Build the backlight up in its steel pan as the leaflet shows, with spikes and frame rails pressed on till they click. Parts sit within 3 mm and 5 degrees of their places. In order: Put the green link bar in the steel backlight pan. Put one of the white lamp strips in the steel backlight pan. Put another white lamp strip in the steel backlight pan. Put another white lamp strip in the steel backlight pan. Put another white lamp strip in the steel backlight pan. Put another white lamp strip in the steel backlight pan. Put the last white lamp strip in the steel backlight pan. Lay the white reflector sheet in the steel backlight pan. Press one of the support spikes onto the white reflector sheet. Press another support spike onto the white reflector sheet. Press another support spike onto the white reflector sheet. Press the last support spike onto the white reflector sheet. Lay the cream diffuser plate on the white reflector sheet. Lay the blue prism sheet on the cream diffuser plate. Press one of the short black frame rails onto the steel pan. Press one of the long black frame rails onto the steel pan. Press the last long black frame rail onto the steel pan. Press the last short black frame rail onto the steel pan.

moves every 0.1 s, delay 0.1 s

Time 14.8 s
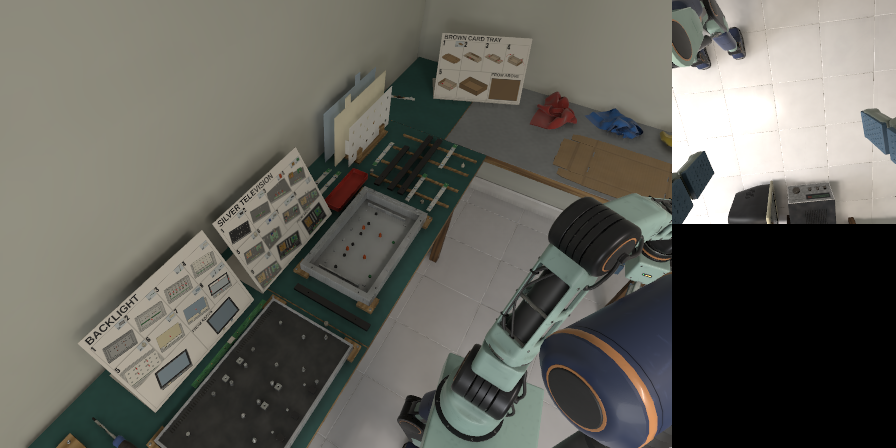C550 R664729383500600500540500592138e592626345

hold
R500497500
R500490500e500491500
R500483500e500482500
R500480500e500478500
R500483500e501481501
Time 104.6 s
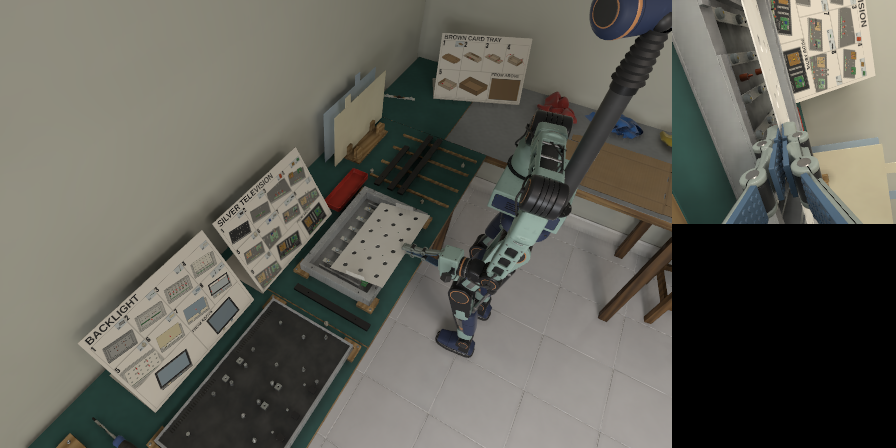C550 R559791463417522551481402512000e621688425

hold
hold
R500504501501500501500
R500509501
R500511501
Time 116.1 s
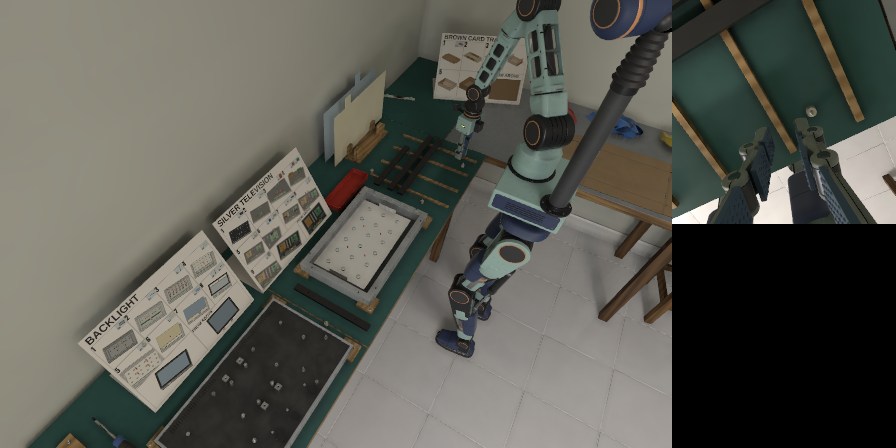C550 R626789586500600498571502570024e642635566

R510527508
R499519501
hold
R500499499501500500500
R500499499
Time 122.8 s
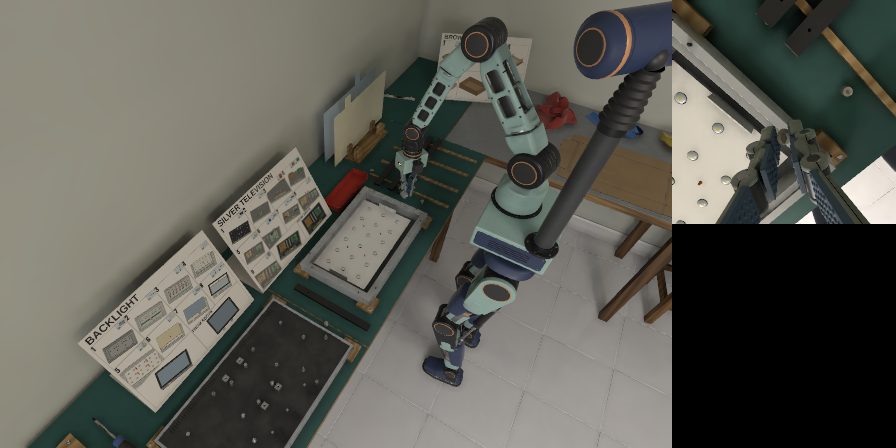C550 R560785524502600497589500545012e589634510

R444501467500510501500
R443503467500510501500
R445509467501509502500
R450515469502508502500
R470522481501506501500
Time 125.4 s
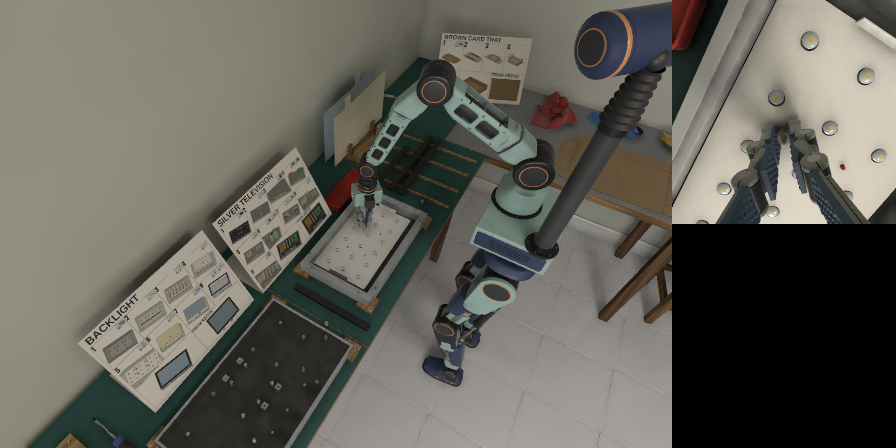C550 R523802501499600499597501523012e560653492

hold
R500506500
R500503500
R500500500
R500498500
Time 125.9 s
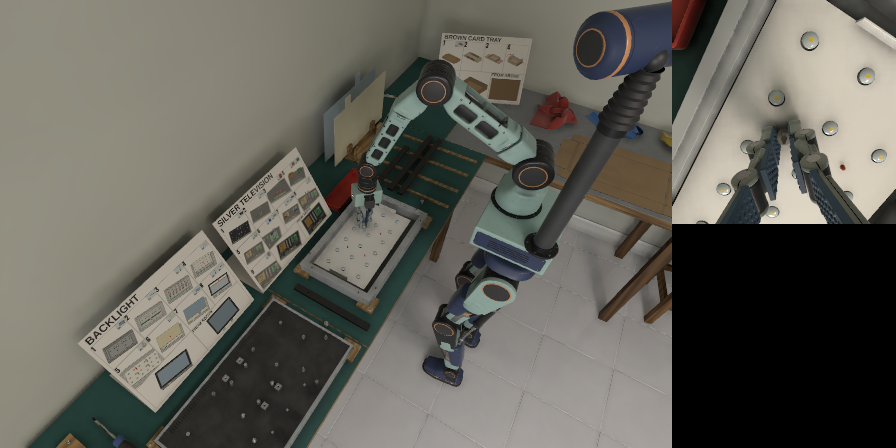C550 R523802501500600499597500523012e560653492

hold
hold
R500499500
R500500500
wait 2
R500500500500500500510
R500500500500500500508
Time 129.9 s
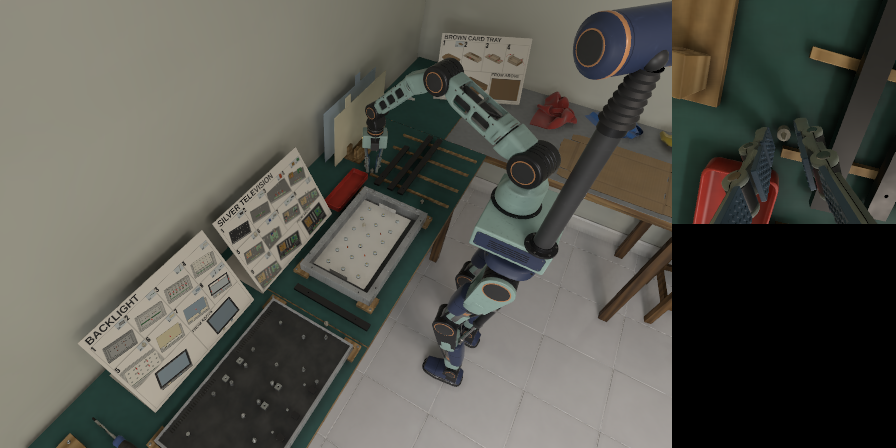C550 R534806580500600500600500497024e576674534

hold
hold
R500500501500500501476
hold
R500500500
hold
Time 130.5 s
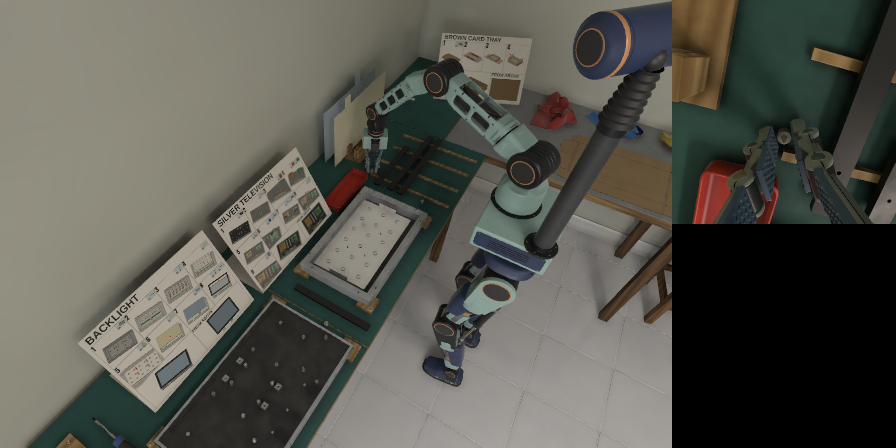C550 R534806580499600500600501497012e576674534

hold
hold
hold
hold
R500486500
R500470499
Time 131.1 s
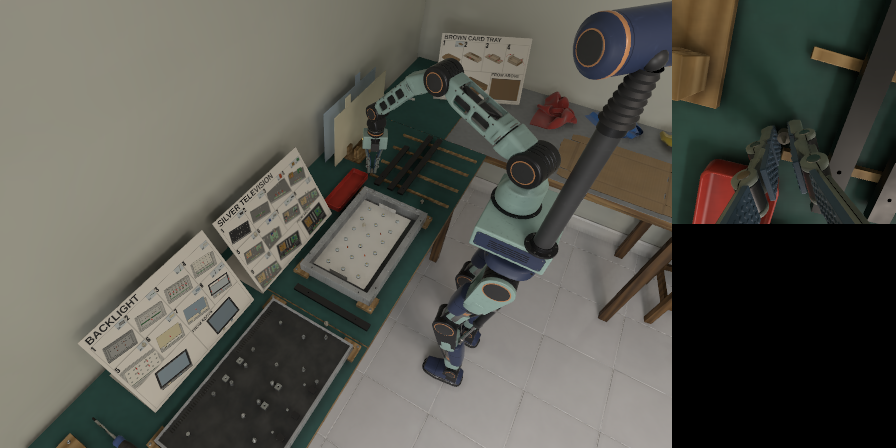C550 R534806580499600500600501497012e576674534

R500456492500500499500
R501453481e508461483
R500464462500501498500
R500480445
R500492435499500498500
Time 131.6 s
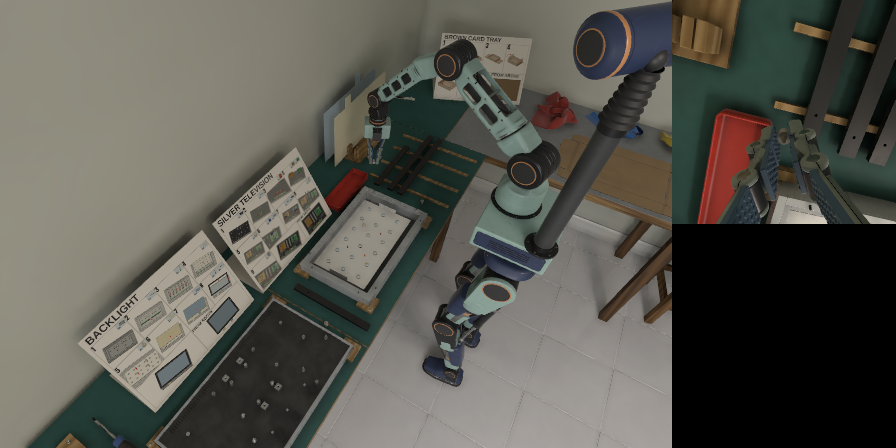C550 R534786568500600501600500496012e579656526

R501497434499500498500
R502499435
R502500435
R502500435
R502501434
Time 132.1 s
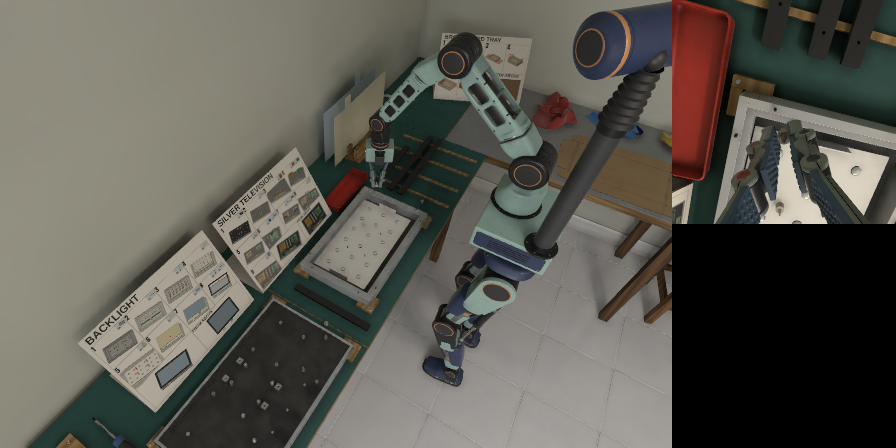C550 R535784532502600500600499496012e576642507

R503502436499499500500
R503505436499499501500
R503512439499500502500
R504518445499500502500
R503524466
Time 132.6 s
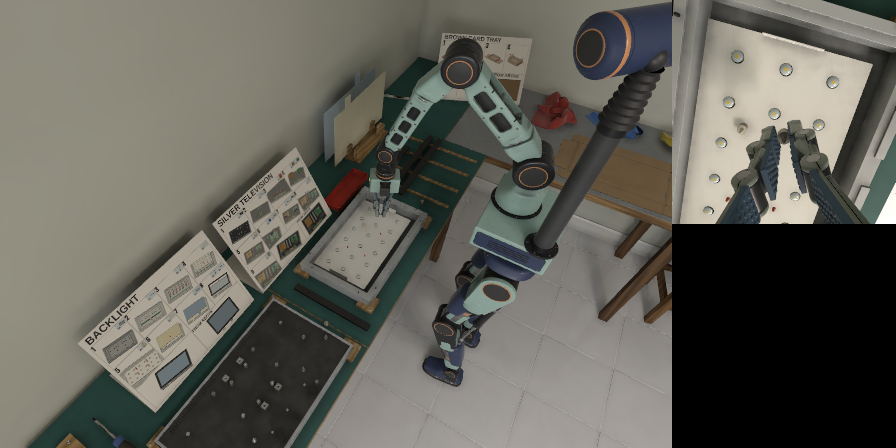C550 R537788498500600500600500497012e573637488

R501526487
R500520499
R500510501
R500503500
hold
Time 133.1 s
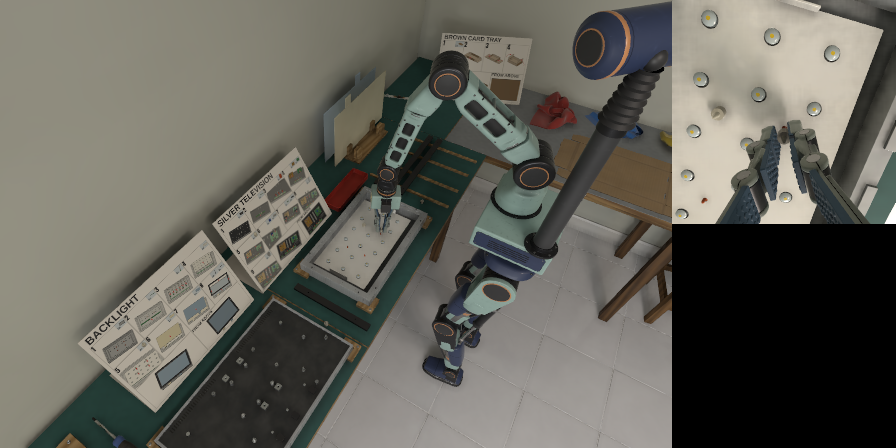C550 R538797492499600499600501497012e566644485

hold
R499504500
R499508500
R499508500
R500506500
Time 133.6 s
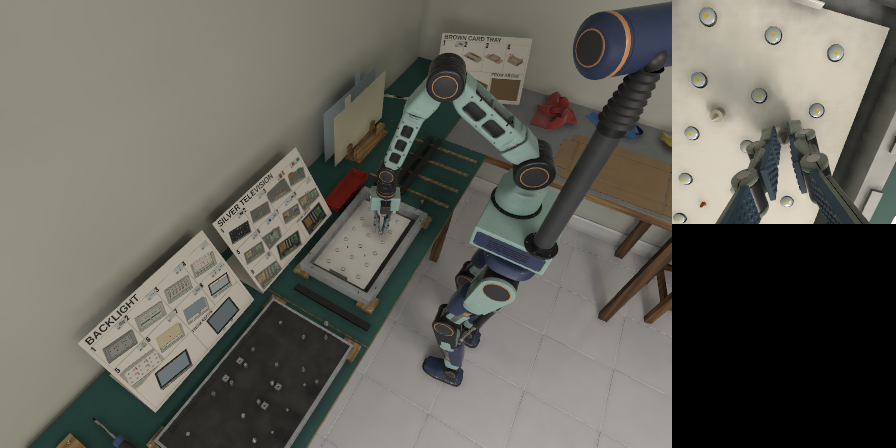C550 R537800492499600499600501497012e565645486

R501505500
R500505500
R500504500
hold
hold
R500504500
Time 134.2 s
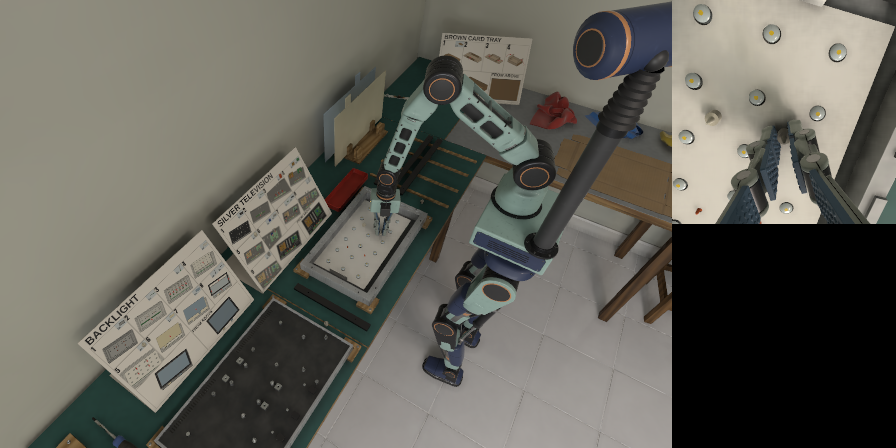C550 R538802492499600499600501497012e563647486

R500507500
R500509500
R500510500
R499510500
hold
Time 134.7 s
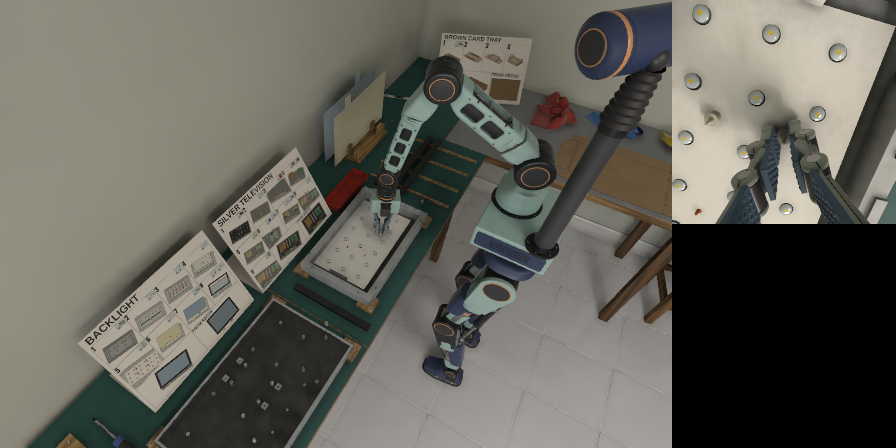C550 R538802492499600499600501497012e563648486

R499506500
R499502500
R499500500
R499498500
R499497500
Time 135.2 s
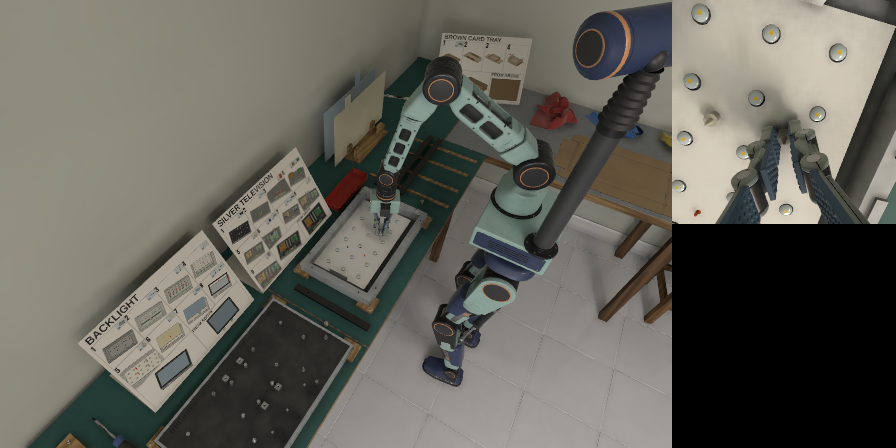C550 R538802492499600499600501497012e563648486

hold
hold
R499499500
R499500500
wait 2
R500500500500500500510
R500500500500500500508
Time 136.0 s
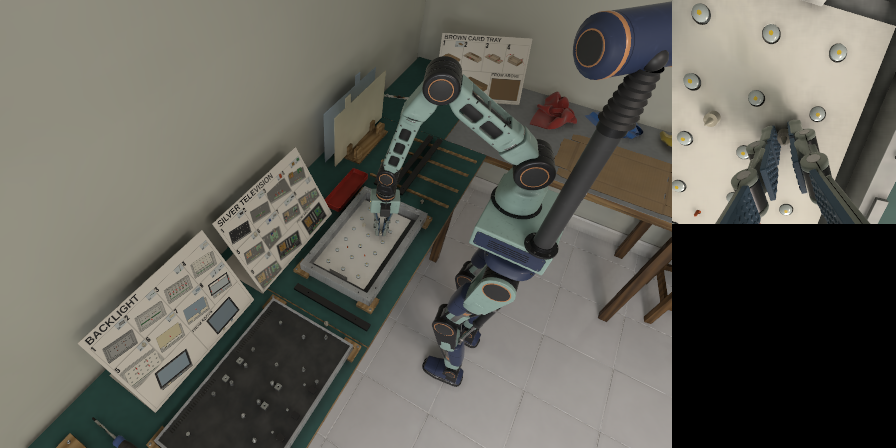C550 R538802492499600499600501497012e563648486

hold
R500500500
hold
hold
R501500500
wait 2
R500486500
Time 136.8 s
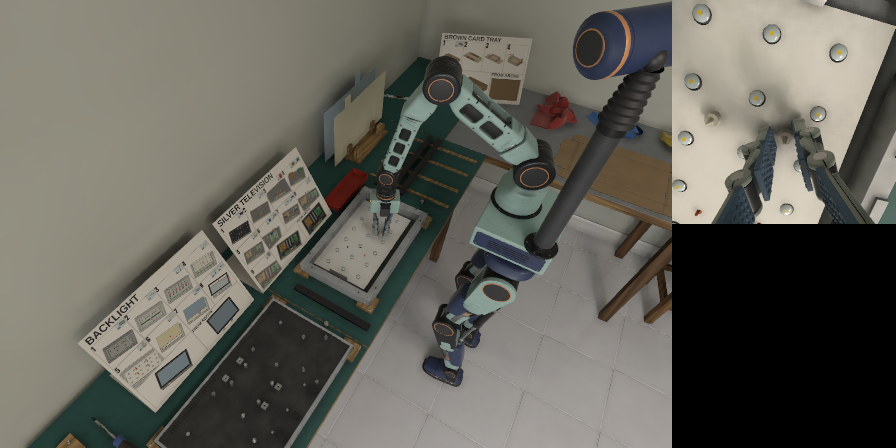C550 R538802492499600499600501497020e563648486

R502472502
R511465511500502500500
R522465522499504500504
R534476534499506500500e533477526
R543488543499507499500e529486533
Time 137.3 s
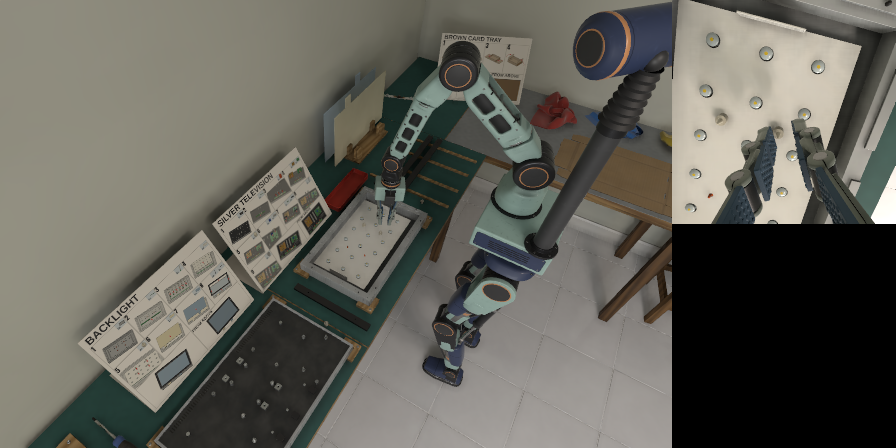C550 R542789497499600499600501494021e574636487

R546497546500507498500e525493534
R545499545500508499500e524496531
R546501545501508499500e524498530
R547504544501508499500e524501532
R543512542501507500500
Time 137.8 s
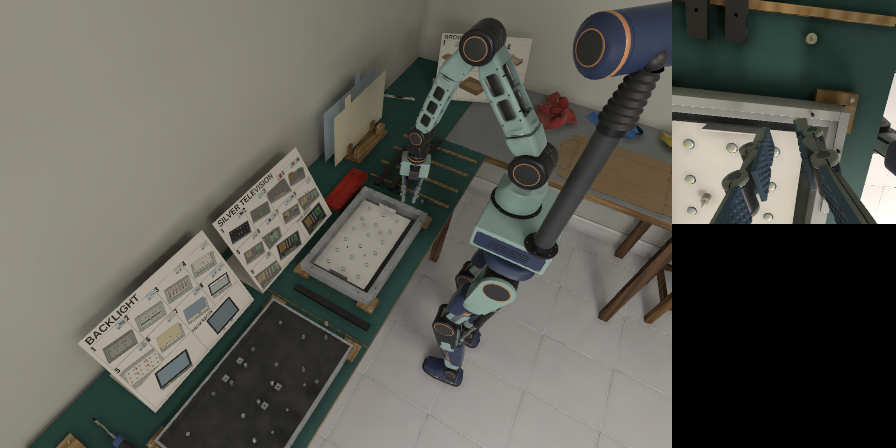C550 R566785521500600499598500480024e589632505

R538520536501507500500
R523526522
R508527507
R500518500
hold
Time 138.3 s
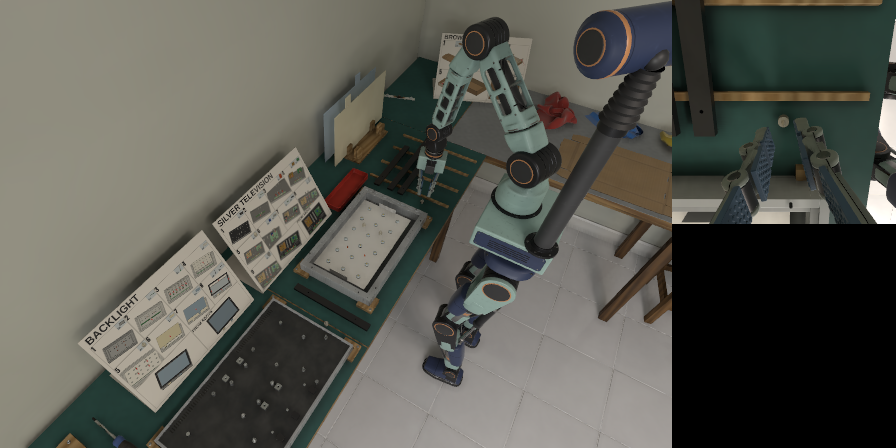C550 R581796536499600499596501471024e594640523

R500500500
hold
R500501500
R500508500
R500515500
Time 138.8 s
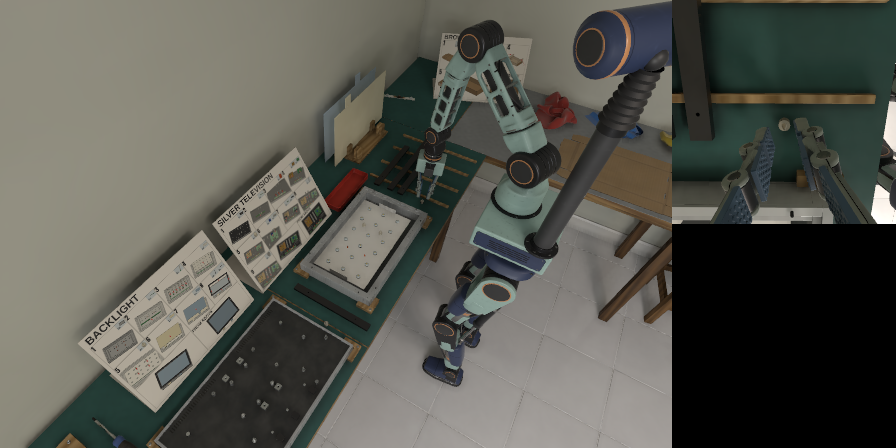C550 R581798536499600500596501471024e593641523

R500517500
R500514500
R500510499
R500506500500500500500
R500504500
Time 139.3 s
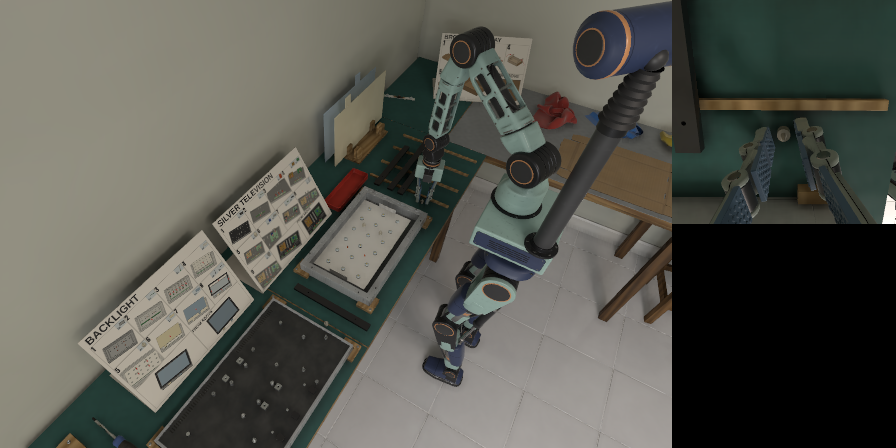C550 R581805536499600500596501471024e589648527

hold
hold
R500500500500500500476
hold
hold
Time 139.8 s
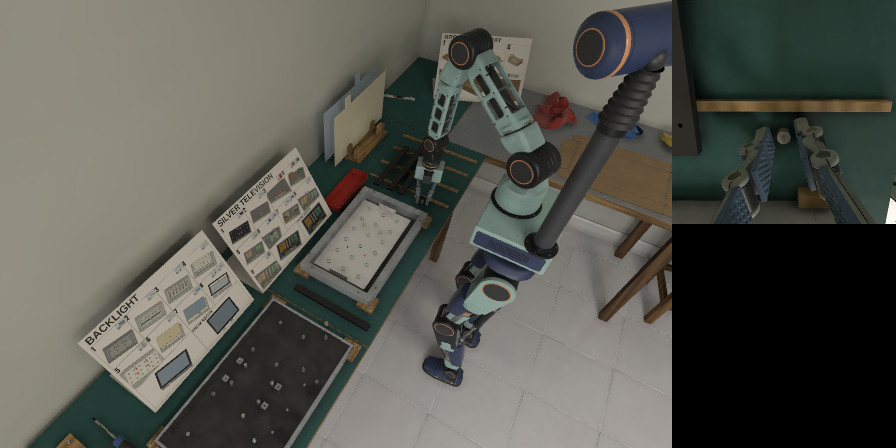C550 R581806536500600500596500471022e589649528

hold
hold
hold
hold
hold
R500487500
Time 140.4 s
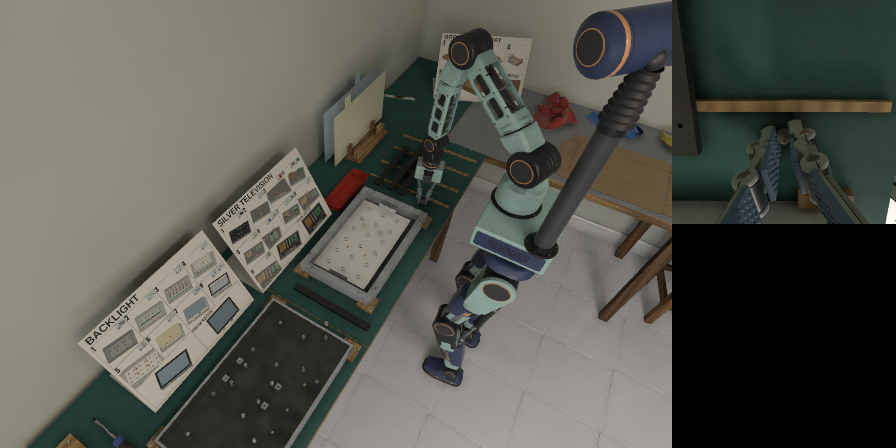C550 R581806536500600500596500471012e589649528

R499472499
R495458496499500500500
R489453492
R473464481498500500500
R458479470497500500500
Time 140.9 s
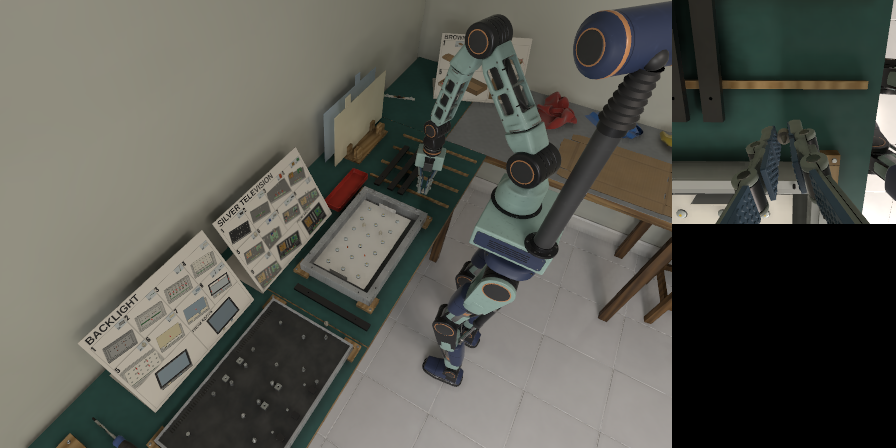C550 R578788533499600499596501471012e595635517

R451491464497499500500
R449495462497499500500
R451498462
R452499463
R451500462499500501500
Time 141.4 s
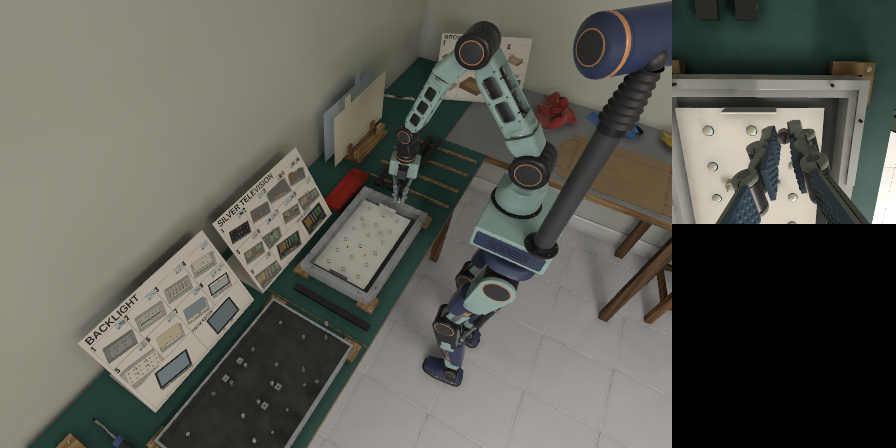C550 R552784513500600495596499472012e584633501

R452500462e479509478
R452501462e479511476
R452502462501500500500e478513472
R453503461e478515470
R453506461502500501500e477517468
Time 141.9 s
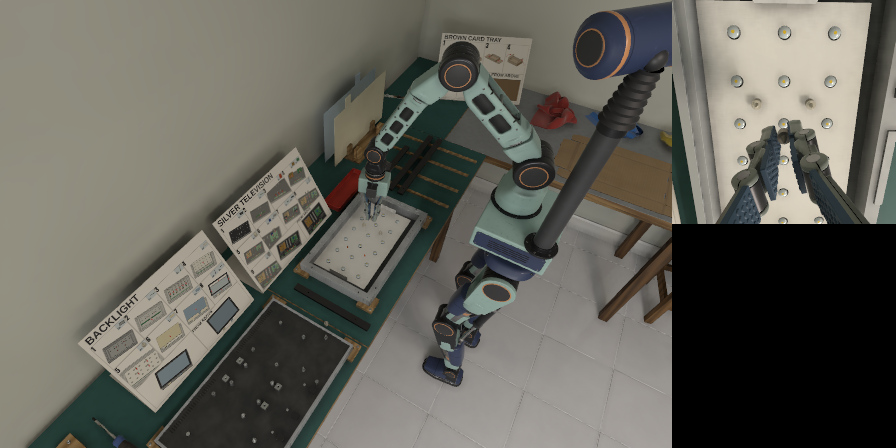C550 R526784492501600495596498472012e571638486

R456513464503501501500
R461520468503501500500
R477525481
R492525494
R500518500
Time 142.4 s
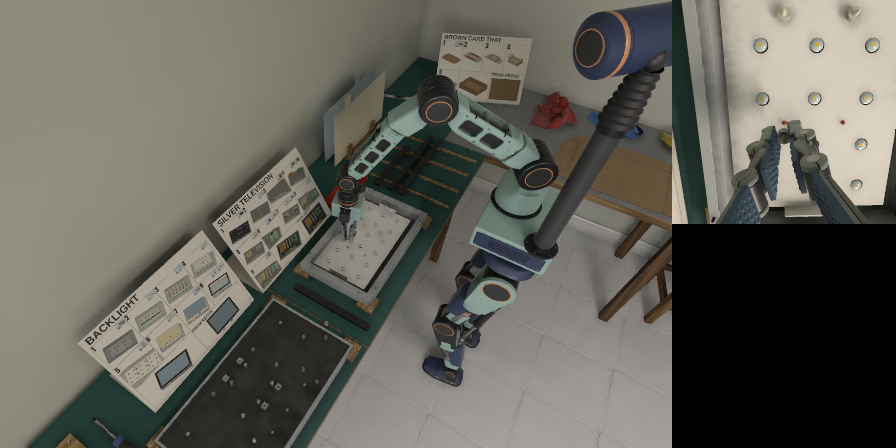C550 R507794476502600499596498471012e558652471

R501509500
R501503500
R500501501
hold
hold
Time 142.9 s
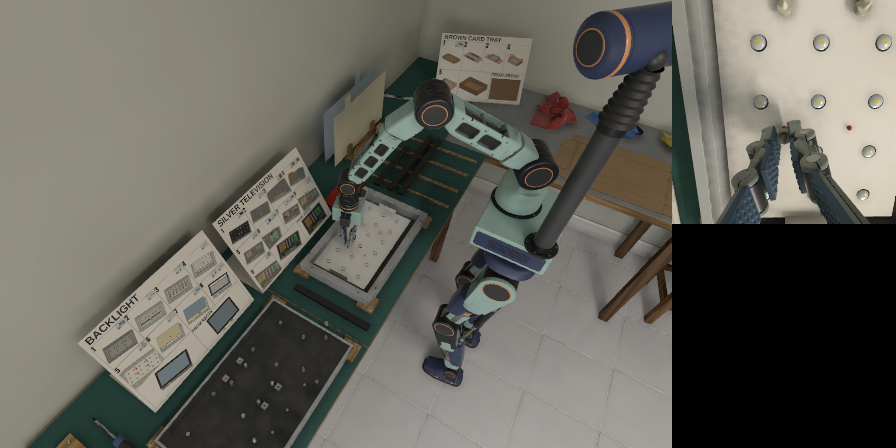C550 R508798476501600499596499471012e556655471

R500504500
R501507500501500501500
R500508500
R500506500
R500506500
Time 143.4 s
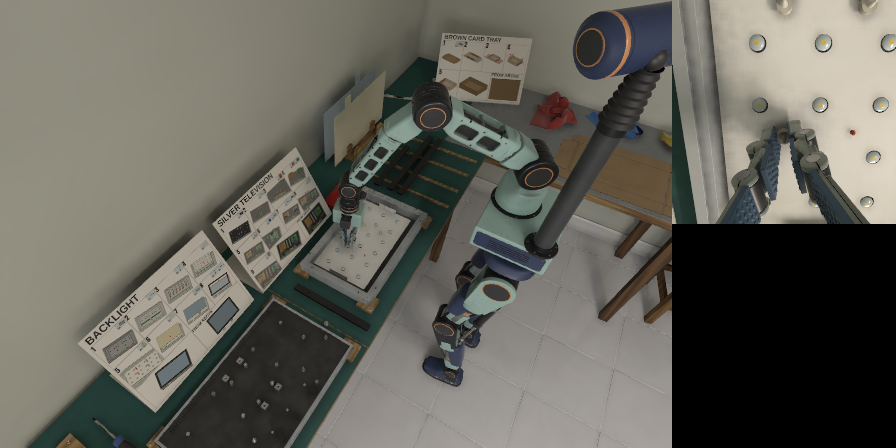C550 R508800477500600500596500471012e555656471

R500505499
R500504500
hold
hold
R500504500
R500506500
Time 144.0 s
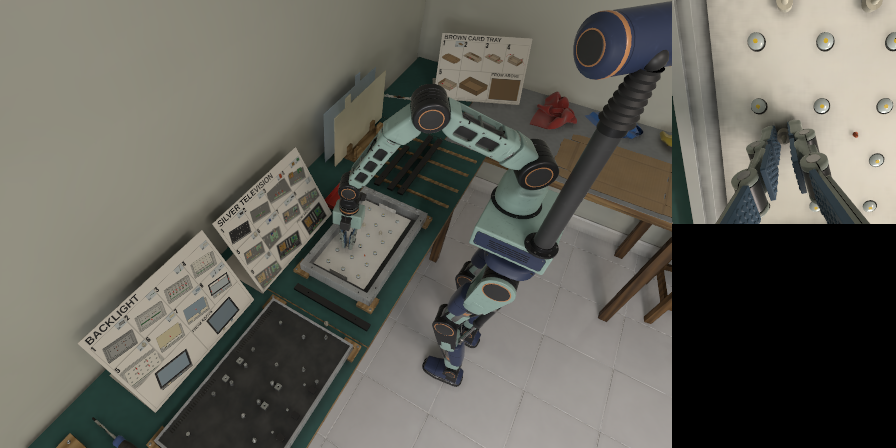C550 R508802476500600500596500471012e554658471

R500509500
R500510500
R500510500
hold
R500506500
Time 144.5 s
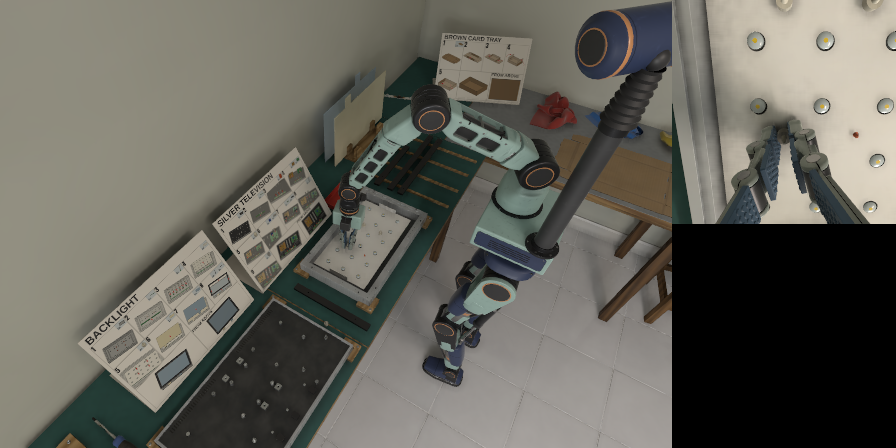C550 R508802476500600500596500471012e554658471

R500503500
R500500500
R500498500
hold
hold
R500499501
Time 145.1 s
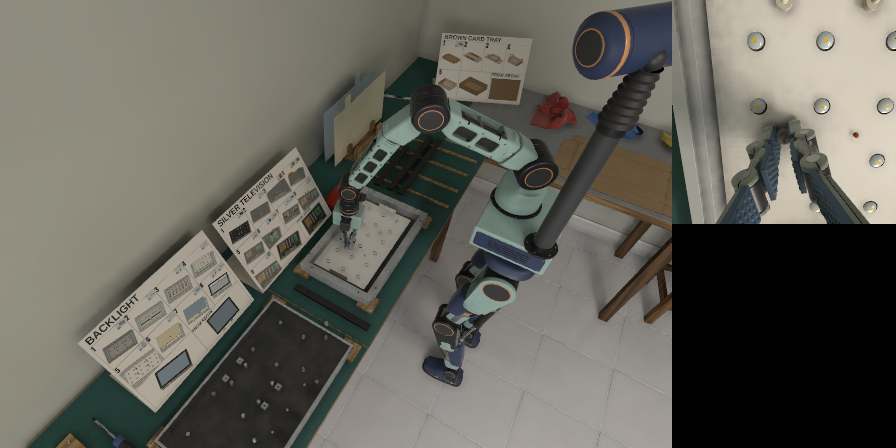C550 R508802476500600500596500471012e554658471

R500501500
hold
hold
R500500500500500500510
R500500501500500500508
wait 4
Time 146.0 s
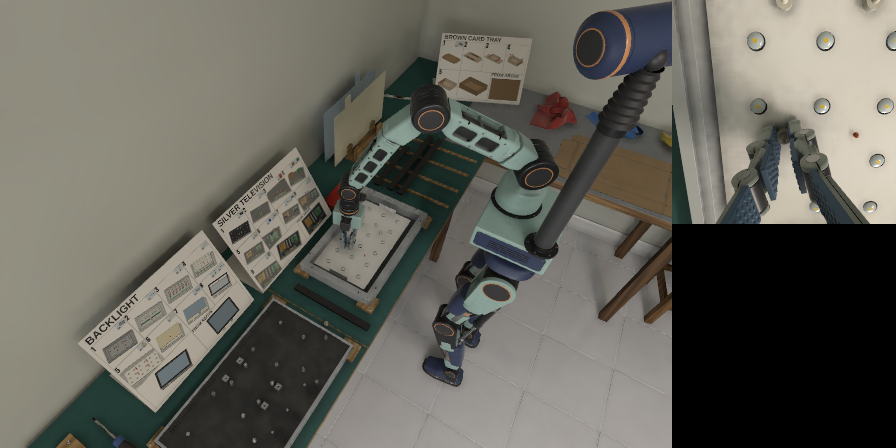C550 R508802476500600500596500471012e554658471

R500500500
hold
hold
hold
R500487500
R500473497
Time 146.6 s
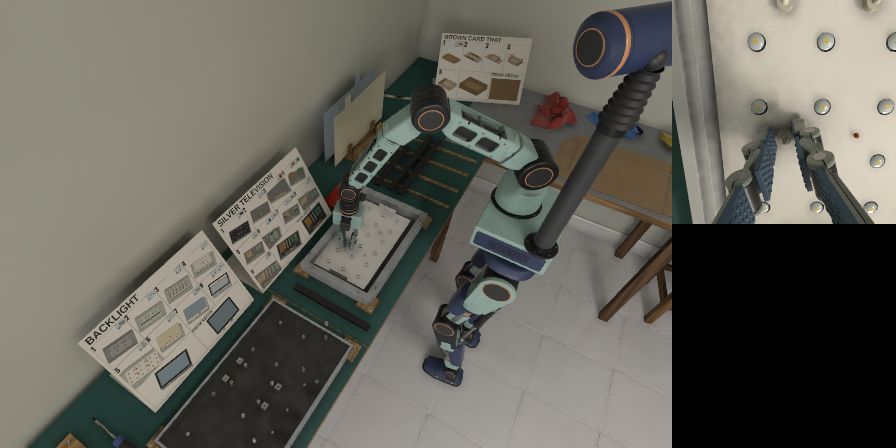C550 R508802476500600500596500471020e554658471

R496464485500499499500
R492464470499499498504
R487474455499499498500
R484486444499499498500
R483496439e496511472
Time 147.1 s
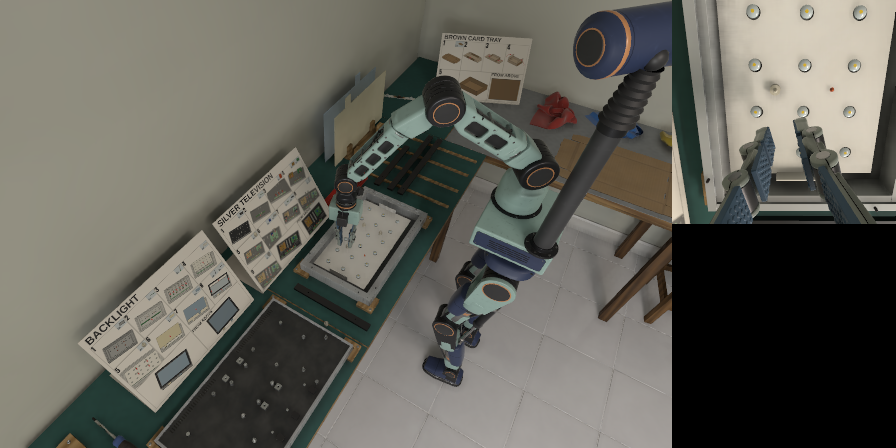C550 R504786465501600499596499472024e560649463

R484499438e496514472
R485500438e497516468
R486501438
R485502437500500501500
R486505438500500502500
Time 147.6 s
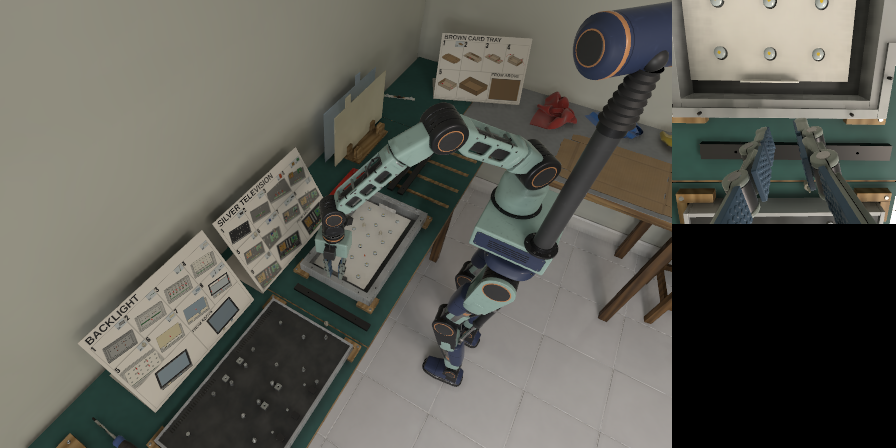C550 R496785431503600499596497473024e559657446

R488513442500501502500
R489522449500502502500
R493528470
R498527491
R499517501
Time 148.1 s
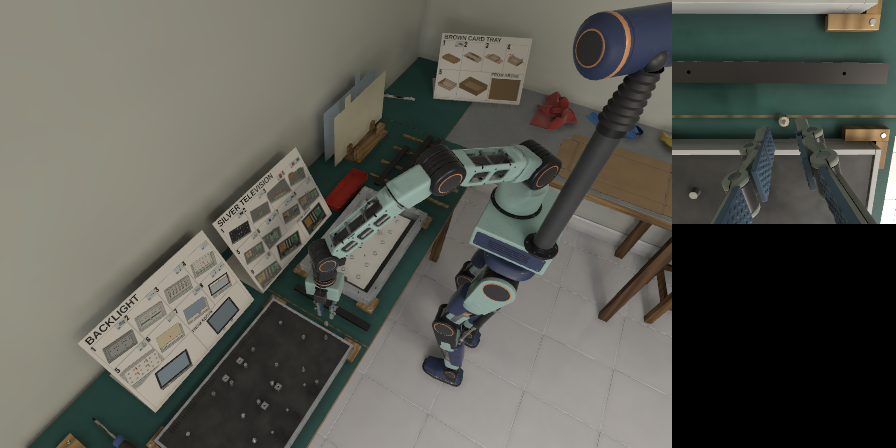C550 R491794403501600500596499471024e557673430

R500506501500500501500
hold
hold
R499500501
hold
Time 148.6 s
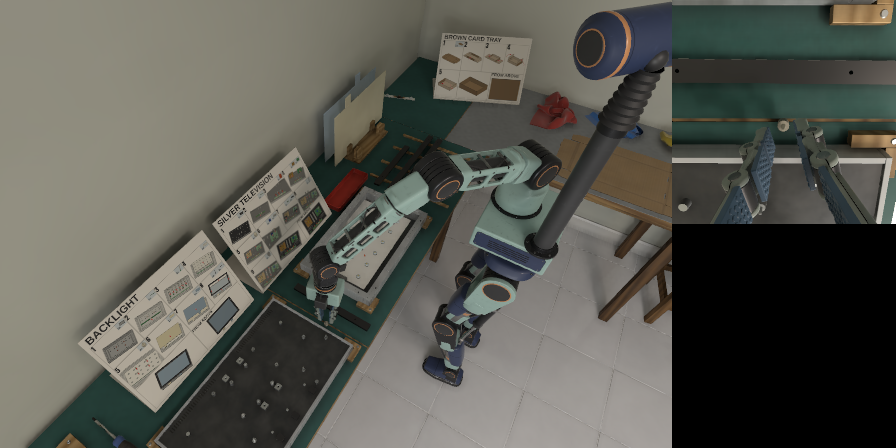C550 R491798403500600500596500471024e557676430

R500504500
R500512500
R499517500
R499516500
R500512500
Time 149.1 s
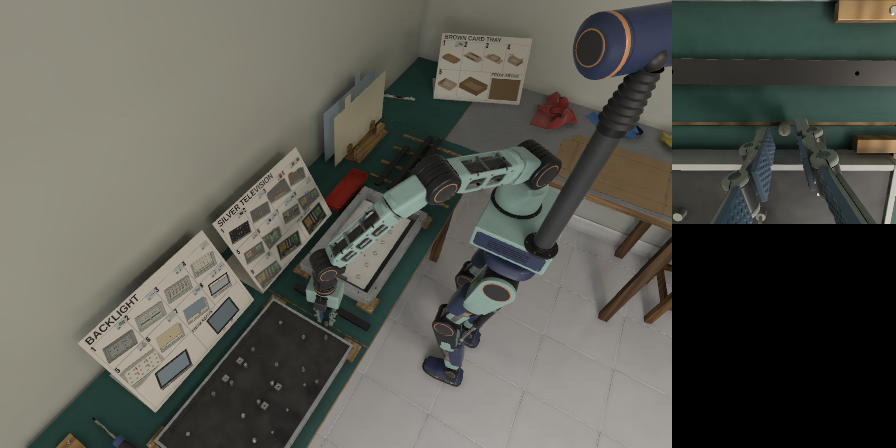C550 R490802404500600500596500471024e556679429

R500509500
R500506500
hold
hold
R500500499499500500476
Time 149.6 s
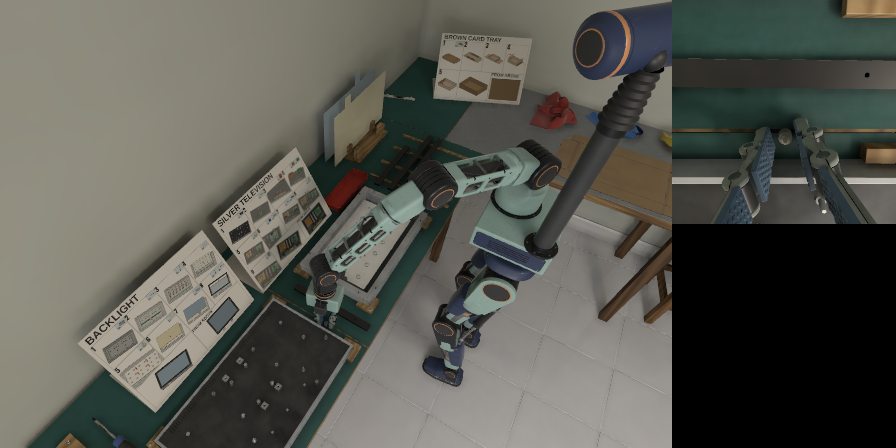C550 R490807404500600500596500471024e555683429

hold
hold
R500500500
hold
hold
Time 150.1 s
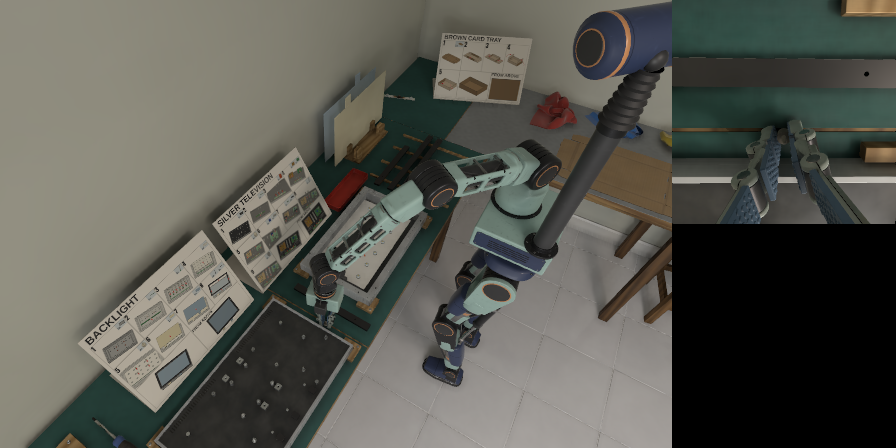C550 R490807403500600499596499471012e555683430

hold
hold
R500490500
R500478500
R500463500
R502457502
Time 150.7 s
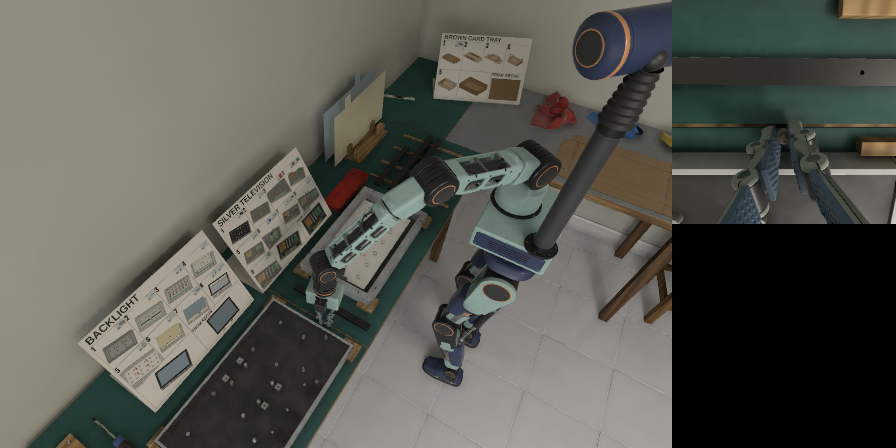C550 R490802403500600499596500471012e556679430

R512463511501498499500
R522476520501495499500
R522489520500495500500
R517497515500496499500
R509500508
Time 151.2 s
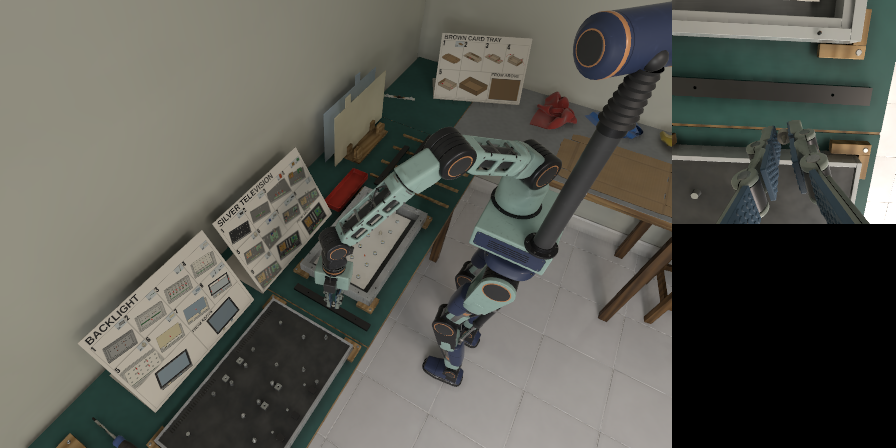C550 R497786410499600499597500476012e562660434

R503501503
R500500500
hold
hold
hold
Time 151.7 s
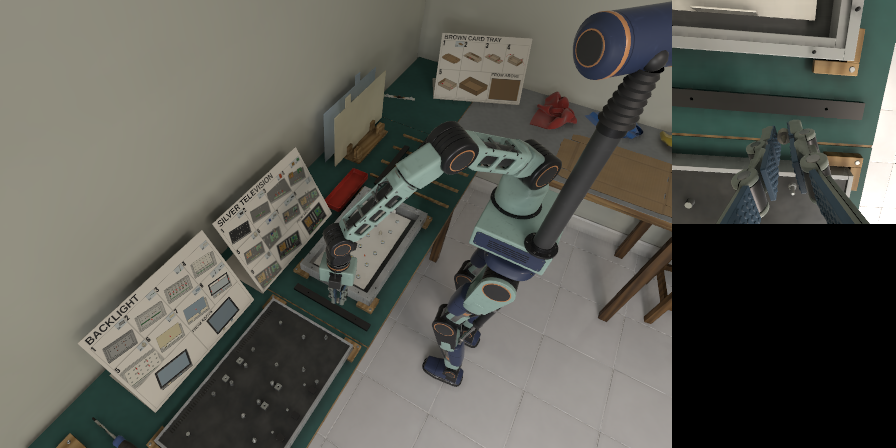C550 R500786412501600499598499478012e562659435

B500499500
B502495501
B504490503
B506485504
B508480506
B510476507
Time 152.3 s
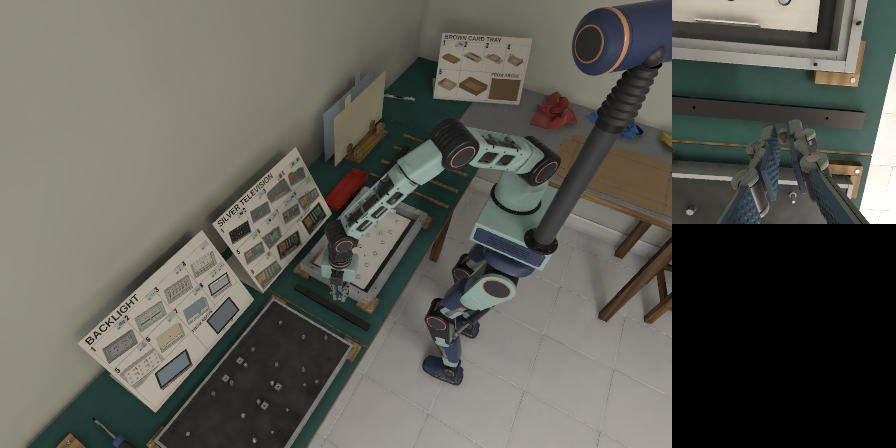C550 R501786416501600500598499479012e563659438

B511472508
B512469508
B513467509
B515465510
B515464510
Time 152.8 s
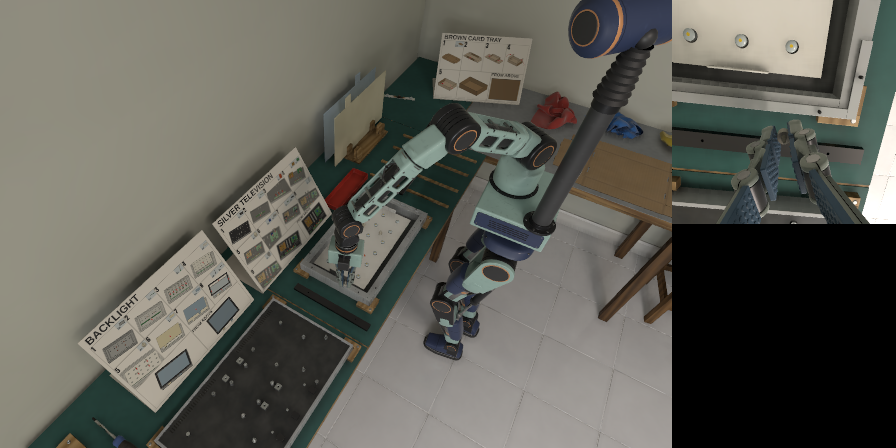C550 R506786429501600499598499482012e567659452

B515464510
B514464510
B514465510
B513467509
B512471508
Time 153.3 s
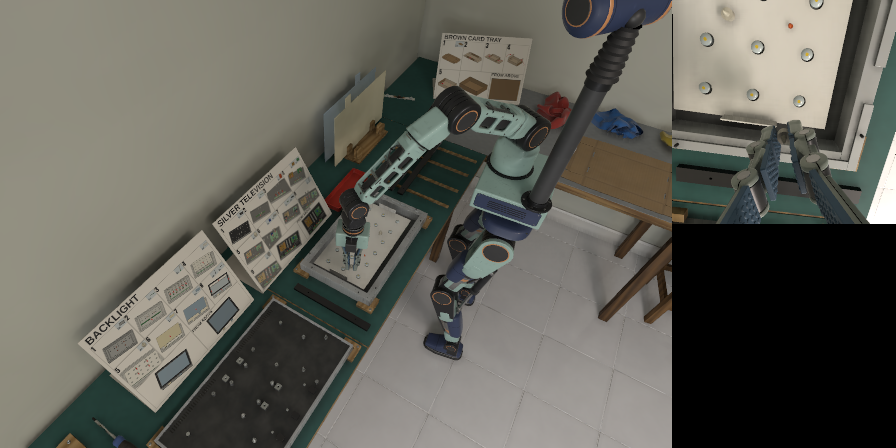C550 R511786445501600499599499486012e571659471

B510474508
B509477507
B507481505
B506486504
B504491502
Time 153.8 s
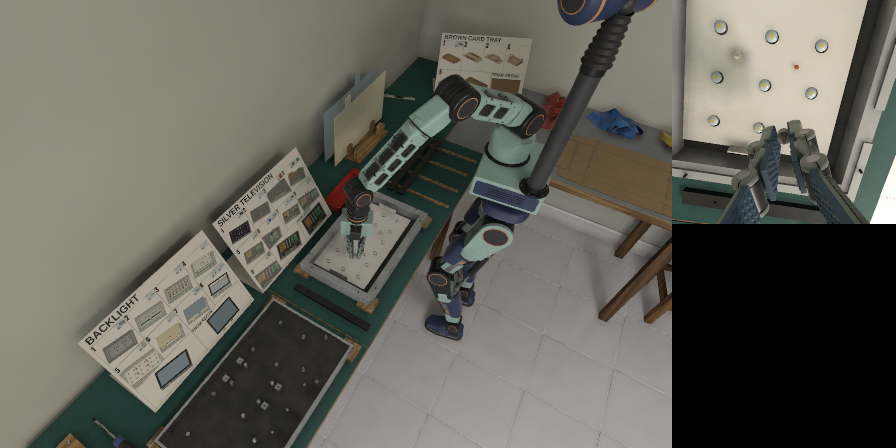C550 R514786455501600499599499488012e573659483

hold
hold
hold
R506502507500499500500
R513506516500497500500
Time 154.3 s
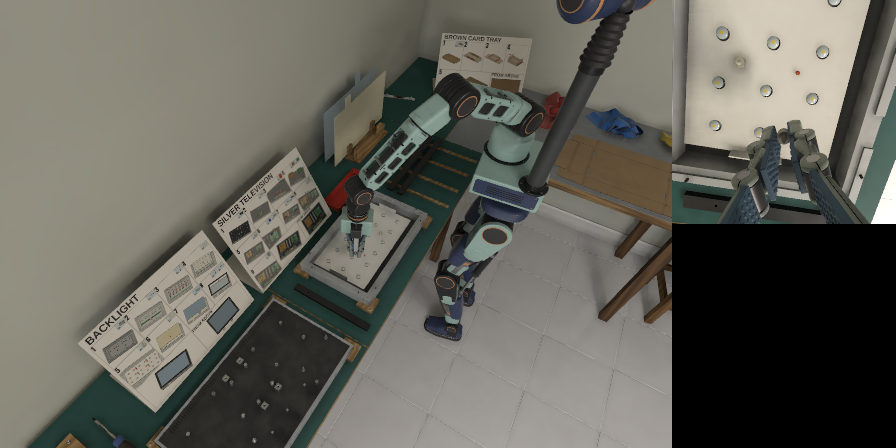C550 R514786456501600500599499489012e574659486

R520512525500495500500
R522517528499493500500
R515520518
R506521507500499499500
R501516500
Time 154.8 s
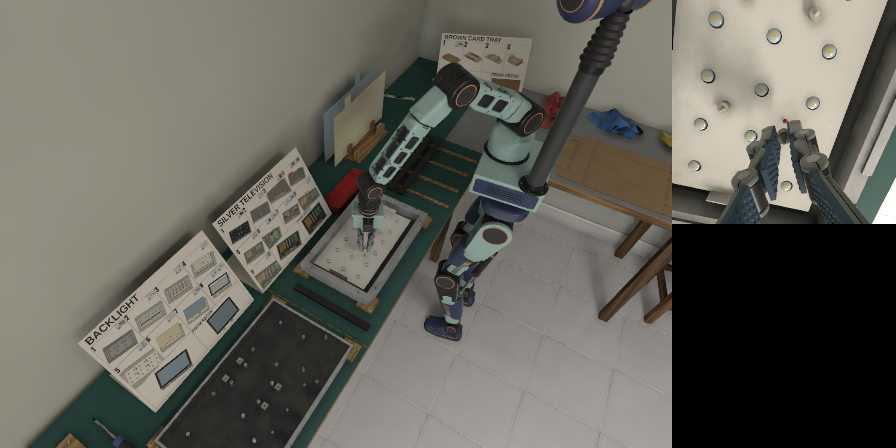C550 R523794467501600498600499497012e573655491

R499508499
R500503500
hold
hold
hold
R500503500
